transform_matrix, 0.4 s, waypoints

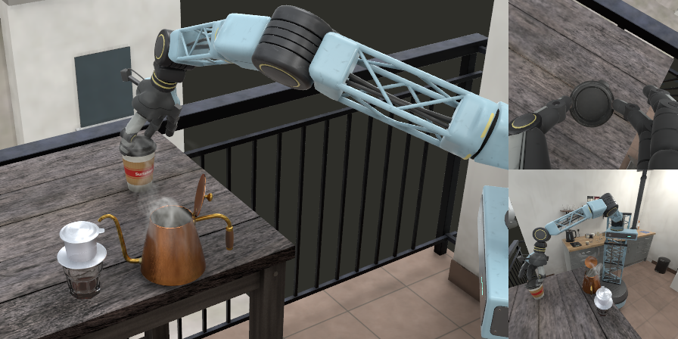R 951 -401 1134, 41 -13 -90, -28 -96 2, 70, tips 0 -49 176, 30 94 176, 0 44 177, -30 95 176. Camera 317 1315 2062, 18 -86 -49, -98 -21 2
matrix: 0.869 -0.278 0.408 0.951 -0.245 -0.960 -0.133 -0.401 0.429 0.016 -0.903 1.134; gripper: 0.070; thumb: 0.000 -0.049 0.176; index: 0.030 0.094 0.176; middle: 0.000 0.044 0.177; ring: -0.030 0.095 0.176

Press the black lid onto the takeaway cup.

matrix: 0.872 -0.280 0.401 0.951 -0.255 -0.960 -0.116 -0.401 0.417 -0.001 -0.909 1.129; gripper: 0.055; thumb: 0.000 -0.047 0.176; middle: 0.000 0.041 0.177; ring: -0.030 0.095 0.177
